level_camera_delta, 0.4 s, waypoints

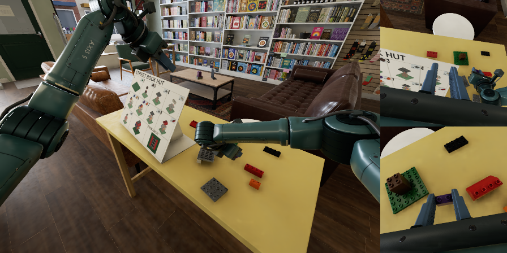R 174 405 446, 62 68 40, 54 0 -84, 30. L -69 111 524, 51 71 49, 68 1 -73, 22. Base. Camera 452, 0 55 84, 100 0 0

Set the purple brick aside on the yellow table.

R512522500500497499470 L500500500 B500500500
